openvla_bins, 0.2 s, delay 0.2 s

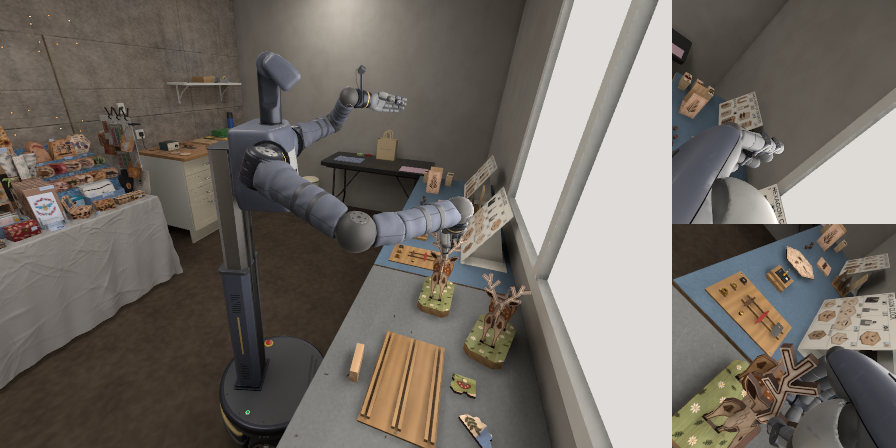R 353 95 990, 8 90 42, 24 -43 87, 0, tips 17 42 122, 22 59 123, 5 56 121, -12 81 121, -27 83 109. L 266 -490 1226, 94 28 -19, -29 40 -87, 96, tips 15 12 123, 21 -106 124, 4 -106 125, -13 -107 122, -28 -104 102. Base. Camera 744, 3 -90 -43

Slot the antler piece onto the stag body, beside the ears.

128 131 130 128 128 128 0 128 128 128 128 128 128 128 128 128 128 128 128 128 128 128 128 128 128 128 128 128 255 128 128 128 128 128 128 128 128 128 128 128 128 128 128 128 128 128 128
